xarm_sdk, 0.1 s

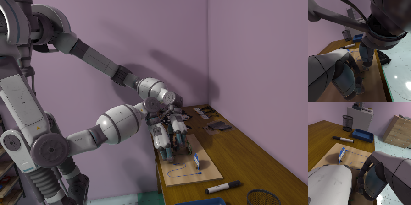R 607 -100 15, 27 11 -96, 5 -99 -10, 0, tips 24 48 133, 28 68 136, 9 55 80. L 621 -35 25, -23 -20 -95, -47 88 -7, 3, tips 24 -41 133, 27 -75 135, 9 -54 93. Base. Camera 622 -949 535, -8 96 -28, 99 6 -8
right.set_servo_cartesian([606.5, -99.5, 15.1, -173.9, -15.9, 1.1])
right.set_gripper_position(0)
right.move_thumb(24.3, 47.6, 133.3)
right.move_index(27.6, 68.5, 135.5)
right.move_middle(8.9, 55.2, 79.7)
left.set_servo_cartesian([620.6, -34.7, 25.4, -175.6, -17.4, -153.1])
left.set_gripper_position(22)
left.move_thumb(24.4, -41.3, 133.2)
left.move_index(26.6, -75.3, 135.4)
left.move_middle(8.9, -54.2, 92.8)
base.move(0.0, 0.0, 0.0)

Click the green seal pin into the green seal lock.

right.set_servo_cartesian([606.5, -99.6, 14.6, -173.9, -15.8, 1.1])
right.move_thumb(25.1, 51.7, 131.3)
right.move_index(28.3, 64.5, 133.5)
right.move_middle(8.9, 55.2, 79.8)
left.set_servo_cartesian([619.3, -35.2, 20.4, -175.6, -17.4, -152.6])
left.set_gripper_position(23)
left.move_thumb(24.5, -40.6, 133.2)
left.move_index(26.7, -75.6, 135.4)
left.move_middle(8.9, -54.3, 92.3)
base.move(0.0, -0.2, 0.0)
